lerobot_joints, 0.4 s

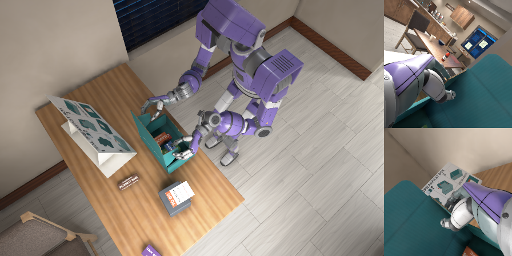R joints 26 12 -27 126 -40 -60 125, 531 -107 202, 86 45 -26, 46 -89 1, 27, tips 15 27 124, 21 71 125, 4 68 125, -12 72 121. L joints 26 12 -28 125 -40 -60 126, 531 102 202, 86 -45 -26, -47 -89 0, 27, tips 15 -26 124, 20 -70 125, 4 -68 125, -13 -70 121. Torso joints 442. Base. Camera 769 497 1291, -30 -35 -89, -78 62 2
{"right_j1.pos": 25.5, "right_j2.pos": 12.5, "right_j3.pos": -27.3, "right_j4.pos": 125.7, "right_j5.pos": -39.6, "right_j6.pos": -59.9, "right_j7.pos": 125.3, "right_grip.pos": 28, "right_thumb_x.pos": 15.4, "right_thumb_y.pos": 27.4, "right_thumb_z.pos": 123.9, "right_index_x.pos": 21.2, "right_index_y.pos": 70.6, "right_index_z.pos": 125.3, "right_middle_x.pos": 4.1, "right_middle_y.pos": 67.8, "right_middle_z.pos": 124.7, "right_ring_x.pos": -12.2, "right_ring_y.pos": 71.8, "right_ring_z.pos": 121.5, "left_j1.pos": 25.5, "left_j2.pos": 11.8, "left_j3.pos": -27.8, "left_j4.pos": 125.4, "left_j5.pos": -40.1, "left_j6.pos": -60.1, "left_j7.pos": 125.7, "left_grip.pos": 29, "left_thumb_x.pos": 15.1, "left_thumb_y.pos": -26.5, "left_thumb_z.pos": 124.1, "left_index_x.pos": 20.5, "left_index_y.pos": -69.8, "left_index_z.pos": 124.9, "left_middle_x.pos": 4.1, "left_middle_y.pos": -68.0, "left_middle_z.pos": 125.3, "left_ring_x.pos": -12.5, "left_ring_y.pos": -70.3, "left_ring_z.pos": 121.1, "t1.pos": 442.0, "forward.pos": 0.0, "left.pos": 0.0, "turn_left.pos": 0.0}

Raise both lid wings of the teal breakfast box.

{"right_j1.pos": 25.6, "right_j2.pos": 12.6, "right_j3.pos": -28.3, "right_j4.pos": 125.5, "right_j5.pos": -39.5, "right_j6.pos": -59.7, "right_j7.pos": 125.5, "right_grip.pos": 37, "right_thumb_x.pos": 15.4, "right_thumb_y.pos": 22.6, "right_thumb_z.pos": 124.0, "right_index_x.pos": 20.6, "right_index_y.pos": 73.5, "right_index_z.pos": 124.2, "right_middle_x.pos": 4.2, "right_middle_y.pos": 71.2, "right_middle_z.pos": 124.7, "right_ring_x.pos": -12.2, "right_ring_y.pos": 71.4, "right_ring_z.pos": 121.5, "left_j1.pos": 25.5, "left_j2.pos": 11.6, "left_j3.pos": -28.5, "left_j4.pos": 125.3, "left_j5.pos": -39.8, "left_j6.pos": -59.6, "left_j7.pos": 125.5, "left_grip.pos": 40, "left_thumb_x.pos": 15.1, "left_thumb_y.pos": -23.9, "left_thumb_z.pos": 124.8, "left_index_x.pos": 21.5, "left_index_y.pos": -75.9, "left_index_z.pos": 124.5, "left_middle_x.pos": 4.1, "left_middle_y.pos": -76.5, "left_middle_z.pos": 124.3, "left_ring_x.pos": -12.5, "left_ring_y.pos": -70.6, "left_ring_z.pos": 121.2, "t1.pos": 442.4, "forward.pos": 0.2, "left.pos": 0.3, "turn_left.pos": 0.0}
